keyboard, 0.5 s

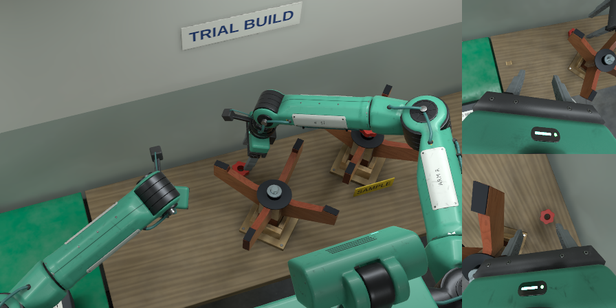R 69 1433 1032, -22 97 5, -3 -6 100, 70. L -126 1297 806, 1 87 49, 100 2 -6, 58. Base. Camera 2368, 1 81 58, 100 -2 0

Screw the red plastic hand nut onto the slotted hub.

R> a19 f75 w25 k1 q23 l11 L> a1
